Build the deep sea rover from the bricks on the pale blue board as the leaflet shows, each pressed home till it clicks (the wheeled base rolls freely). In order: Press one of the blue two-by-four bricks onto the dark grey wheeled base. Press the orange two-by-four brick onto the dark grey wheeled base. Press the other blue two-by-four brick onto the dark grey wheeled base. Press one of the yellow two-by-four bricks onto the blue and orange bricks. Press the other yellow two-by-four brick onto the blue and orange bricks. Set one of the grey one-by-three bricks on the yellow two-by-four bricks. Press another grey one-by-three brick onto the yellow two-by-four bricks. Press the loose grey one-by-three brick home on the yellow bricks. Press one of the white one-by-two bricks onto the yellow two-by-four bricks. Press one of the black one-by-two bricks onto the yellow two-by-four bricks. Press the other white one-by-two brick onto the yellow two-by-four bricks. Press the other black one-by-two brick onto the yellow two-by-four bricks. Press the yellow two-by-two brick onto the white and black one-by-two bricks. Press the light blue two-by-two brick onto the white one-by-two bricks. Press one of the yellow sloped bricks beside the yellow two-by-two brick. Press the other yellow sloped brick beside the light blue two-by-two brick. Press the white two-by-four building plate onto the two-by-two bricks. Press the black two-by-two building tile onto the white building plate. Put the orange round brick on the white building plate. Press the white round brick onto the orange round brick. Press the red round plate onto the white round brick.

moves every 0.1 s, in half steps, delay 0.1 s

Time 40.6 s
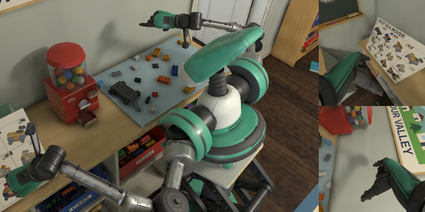C546 R506709579464569563407467483072t515488623i516605624m506544575r490540566l479539560e620714580 L415712383494585553588480543072t515512623i516394624m506456575r490460566l479461559e515706356

R562564500430532480500e522512494
R560550494439530480500e517512495
R553540490447526480500e513510496
R546532488454522482500e509510498
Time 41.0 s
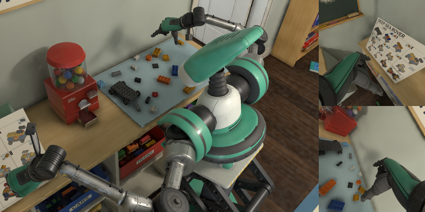C546 R520723578486595528403481517072t515488623i516605624m506544575r490540566l479539560e624716579 L415712383494585553588480543072t515512623i516394624m506456575r490460566l479461559e515706356

R537524488462518485500
R530518486471514489500
R523508490479510492500
R516506494486506494500
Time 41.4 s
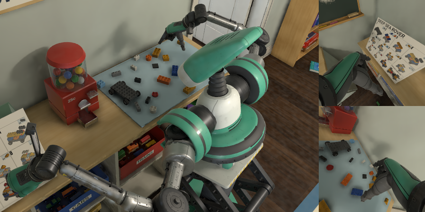C546 R528728575498600505405496531072t515488623i516605624m506544575r490540566l479539560e627718578 L415712383494585553588480543072t515512623i516394624m506456575r490460566l479461559e515706356

R507502496493504495500
hold
hold
hold
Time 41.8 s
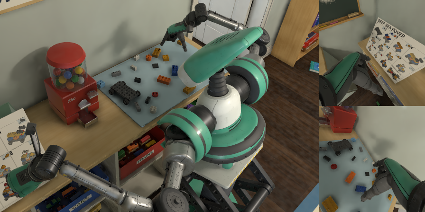C546 R529728574500600500406500534072t515488623i516605624m506544575r490540566l479539560e627718578 L415712383494585553588480543072t515512623i516394624m506456575r490460566l479461559e515706356

hold
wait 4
R504508507499496501500t500505501i500495501 L509500516496510504500t500495501i500505501
R508516515499492501500t500511501i500490501 L518504535491520511500t500489502i500510502
R512526522500488500500t500512501i500489501 L531506561486532518500t500488501i500511501
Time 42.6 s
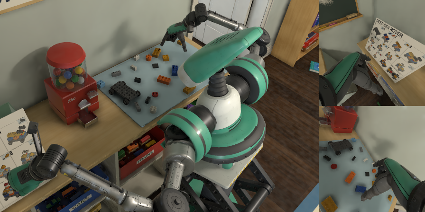C546 R529729575500600500405500532068t515491624i516602625m506544575r490540566l479539560e628718578 L416712385494586551590483539067t515509624i516398625m506456575r490460566l479461559e516706356

R513532523501486501500t500513500i500487500 L543508580482544522500t500487500i500513500
R514544528500484503500t500512500i500487500 L552510599476556524500t500490500i500511500
R516550529499484501500t500513500i500487500 L556512609475562526500t500489500i500512500
R516556529499484501500t500505500i500496500 L557512613475566523500i500507500
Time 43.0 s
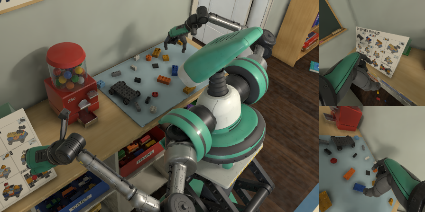C546 R532737580499600500402499522043t515507624i516585625m506544575r490540566l479539560e634719575 L425714402495592540600501509044t515494625i516413625m506456575r490460566l479461559e520710354

R514560525500486503500t501516499i501485499m500500498r500500498l500500498 L557512613475566520500t500490500i500509500m500500499r500500499l500499499
R512562522501488501500t500503500i500496500m500499500r500500499l500500499 L558512612475568517500t499500500i500501500l500499500
R512562519500490500500t499503500i499498500 L558512612475570514500t500498500i500503500e450512508
R508560515500492500500t499498500m500500501r500500501l500500501 L558514612475570512500t500501500l500500501e433508515
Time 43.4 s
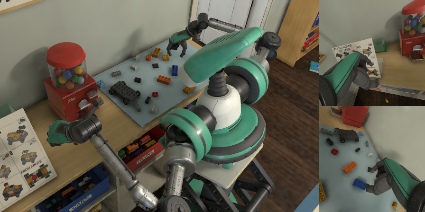C546 R534749585498600500401498513027t516518624i516575625m506543574r490540565l479539559e640720572 L436717424497597523592512462033t515487625i516421625m506456574r490460566l479461559e518713354

R507558510499494501500 L557516613477570507500t501486498i501516498m500500499r500500499l500500499
R503552506 L556524609477568505500t500499500i499501500m500500501r500500501l500501500
R501542504501498501500 L552532602480564502500t500493499i500505499m500501500r500499500
R501534501 L540554577484550501500t500504501i499493501m500500501r500500501
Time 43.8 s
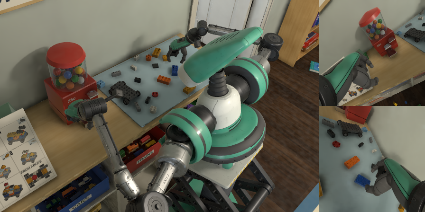C546 R535760587498600500400498509029t515516624i515578625m506544575r490540566l479539560e642720571 L447722446499600507562506422024t515481624i516428625m506456574r490460566l478461559e502713358

R501528499 L526570549492532500500t500502500
R501516499 L515566522497516500500
L507548507500506500500i500498500
L503526500
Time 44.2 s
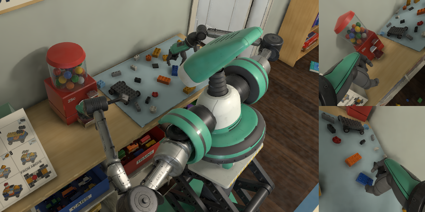C546 R536765588498600501400498509029t515516624i515578625m506544575r490540566l479539560e643720570 L451734456500600500544500410028t515483624i515423626m506456574r490460566l478461559e495713362

hold
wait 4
L499500499
hold
hold
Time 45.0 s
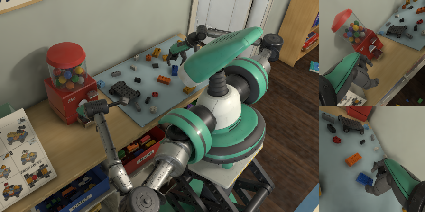C546 R536765588498600501400498509029t515516624i515578625m506544575r490540566l479539560e643720570 L451736456500600500544500410029t515483624i515423626m506456574r490460566l478461559e496713361

L500498500
hold
R500502500
R500516500
R499530501t500503500i500498500
R500536500t500505500i500495500 L500500500
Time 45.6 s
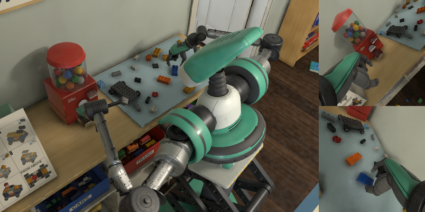C546 R536767588498600501400498509029t515517624i515578625m506544575r490540566l479539560e643720570 L451736455500600500544500410029t515483624i515423626m506456574r490460566l478461559e496713361

R500532500
R500520500t500504500i500495500
Rt500504500i500496500
Ri500496500
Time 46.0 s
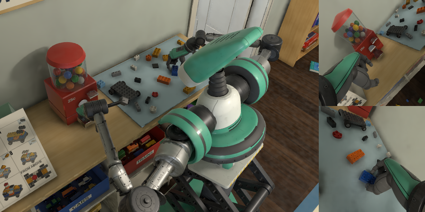C546 R535773588498600500400498509022t515522624i515572625m506544574r490540566l479539560e643721570 L451736456500600500544500410029t515483624i515423626m506456574r490460566l478461559e496713361

Rt500503500i500496500
Rt500503500i500496500
R503496500t500504500i500496500
R503480500t500501500i500498500
R499460499t501508498i501492498m500500498r500500498l500500498
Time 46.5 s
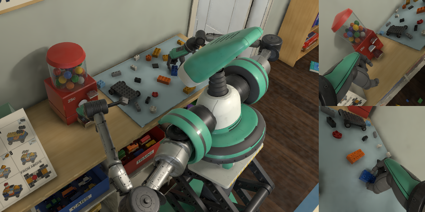C546 R536772588498600501400498509017t515525624i515569626m506544574r490540566l479539560e643721570 L451736456500600500544500410029t515483624i515423626m506456574r490460566l478461559e496713361

R483434494500504500500t501514496i502485496m500500497r500500497
R465422483500508500500t501516496i502483495m500500497l501500497
R432438464500516500500t501516496i502483495m500500497r500500497
R403466450499524499500m500500497r500500497l501501497e406526548
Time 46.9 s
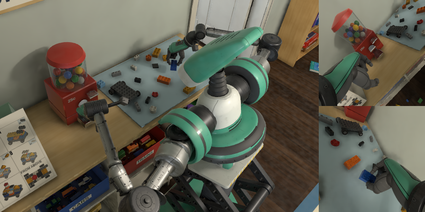C546 R532761586497600501401497512015t515526624i515568625m506544572r490540564l479539558e640721572 L451736456500600500544500410029t515483624i515423626m506456574r490460566l478461559e496713361

R387488441499528499500m500500497r500500497
R383494439500530500500m500500497r500500497l500500498
R383498436501530501500m500500497r500500497l500500498
R384498438501530501500
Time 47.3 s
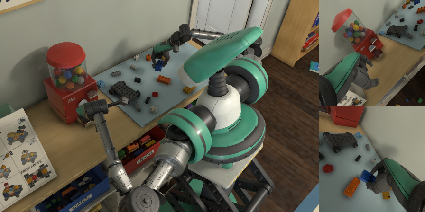C546 R512757575498600499404499529015t515526624i515567625m506544568r490540560l479540555e618727581 L451737456500600500544500410029t515483624i515423626m506456574r490460566l478461559e496713361

R384498438501530501500m500500497r500501498l500501498
R384498438501530501500e353500484
R384498438500528500500e357494471
R385500439500528500500m500501498r500501499l500501499e362490458
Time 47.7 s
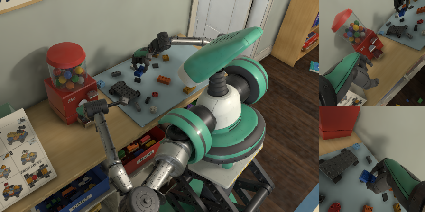C546 R485756560498600499414499550015t515526624i515567625m506544564r490541558l478541552e580729579 L451736456500600500544500410029t515483624i515423626m506456574r490460566l478461559e496712361

R397508443500526500500e379494450
R413514452501522501500e403496450
R446526471501514501500t501517496r499501499
R476534489
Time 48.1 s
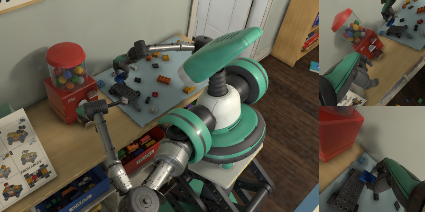C546 R467758550499600499422500563015t515526624i515567625m506545563r490541557l478542551e563728571 L451737456500600500544500410029t515483624i515423626m506456574r490460566l478461559e496713361

R496526501
hold
R501502501
hold
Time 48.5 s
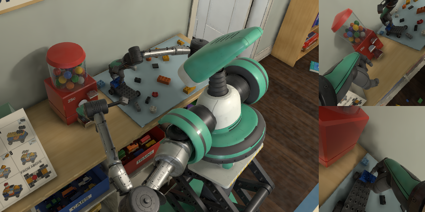C546 R464762548498600499424499565015t515526624i515567625m506545563r490542556l478542551e560730568 L451736456500600500544500410029t515483624i515423626m506456574r490460566l478461559e496713361

hold
R501502499
R500504497
R500506497
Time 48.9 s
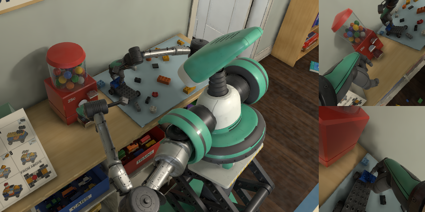C546 R464763548498600499424499565015t515526624i515567625m506545563r490542556l478542551e560730569 L451736456500600500544500410029t515483624i515423626m506456574r490460566l478461559e496713361

R500504500
R501504501
R501504504
R501506501
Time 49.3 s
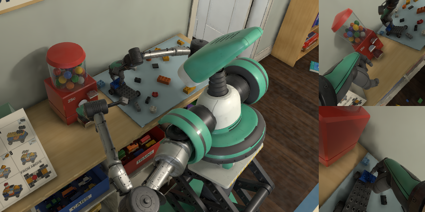C546 R464764548498600499424499565015t515526624i515567625m506545563r490542556l478542551e560731569 L451736456500600500544500410029t515483624i515423626m506456574r490460566l478461559e496713361

R501508501
R501510499
R501512499
R500514497
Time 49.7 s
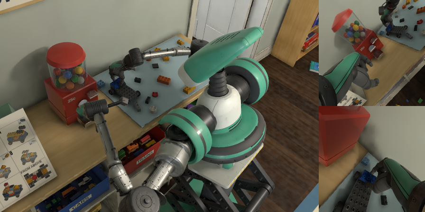C546 R464764548498600499424499565015t515526624i515567625m506545563r490542556l478542551e560731569 L451736455500600500544500410029t515483624i515423626m506456574r490460566l478461559e496713361

hold
R500512500
hold
Rt503520494i503480494r500501500
R501518499t504531488i505470488m500500501
